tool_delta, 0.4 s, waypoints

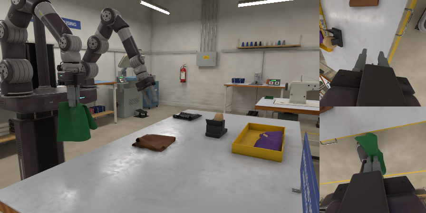R -332 148 847, -1 100 0, -49 0 -87, 6. L -41 190 1154, 35 91 -22, -77 42 49, 36. Base. Camera 1195, 0 19 98, 100 0 0

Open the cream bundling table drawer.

R500500500500500500499 L500500500500500500500 B430561506
